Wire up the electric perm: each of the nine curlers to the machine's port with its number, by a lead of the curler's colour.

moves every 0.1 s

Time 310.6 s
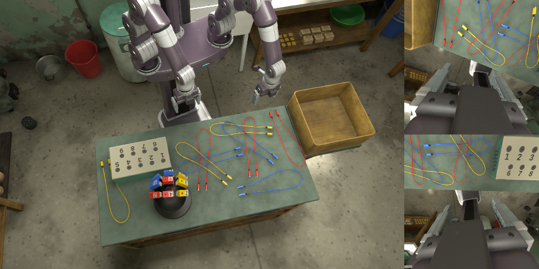C566 R488777411500600500409500457094e455669447 L576791430500600500409500457094e550681467

R499499501 L499499501
B501503498
B502512494
B504525489
B506537483
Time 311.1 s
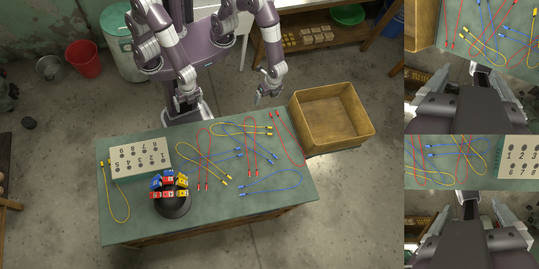C566 R491777412501600500408501460094e459669449 L580791429501600500408501460094e555681468

B508547479
B509555475
B510560472
B511563470
B511564470
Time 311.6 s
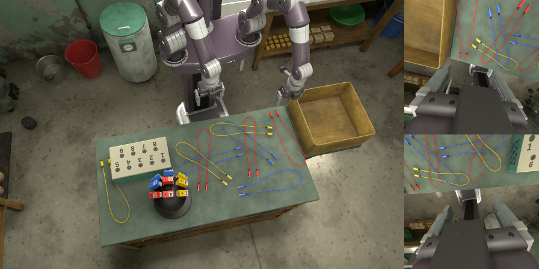C566 R514777419500600500405500469094e484669458 L604791427500600500405500469094e581681467

B511561472
B510556474
B508550477
B506541481
B505530486
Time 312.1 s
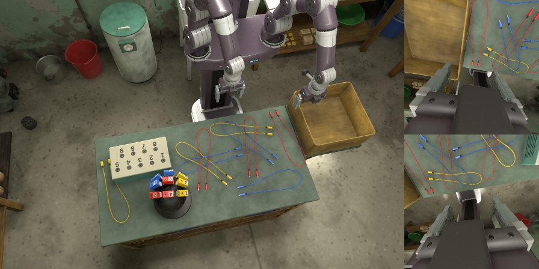C566 R535777423500600500403500478094e508669465 L625791422500600500403500477094e606681465

B503518492
hold
hold
hold
hold
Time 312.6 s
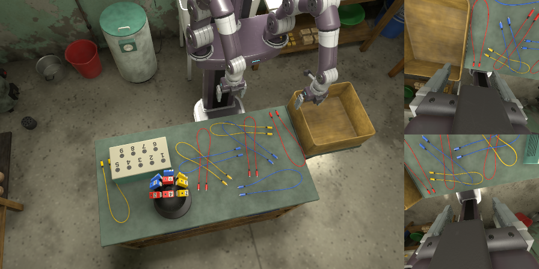C566 R535777423500600500402500478094e512669466 L626791422500600500402500478094e610681464

hold
hold
hold
hold
hold
